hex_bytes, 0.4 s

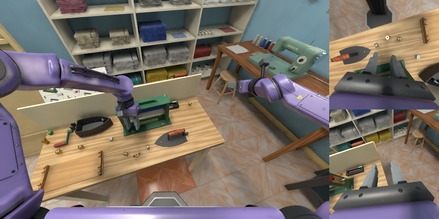R 349 380 477, -9 57 82, 99 0 11, 38. L -157 515 319, 9 95 -31, -98 13 14, 36. Base. Head 0 50. Camera 704, 0 77 64, 100 0 0

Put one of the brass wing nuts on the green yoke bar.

80080080080080080098A8907FC990726775B649E4800800800800800
